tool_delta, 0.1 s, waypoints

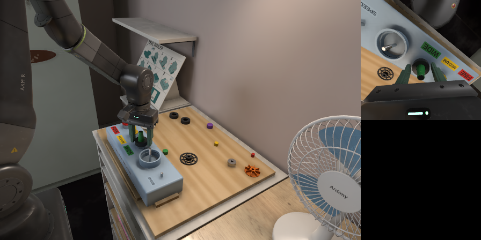R -112 480 644, 0 100 0, -95 0 31, 53. Base. Camera 1464, 2 52 85, 100 -5 0

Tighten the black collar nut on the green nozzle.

R501500500500500464500 B500500500
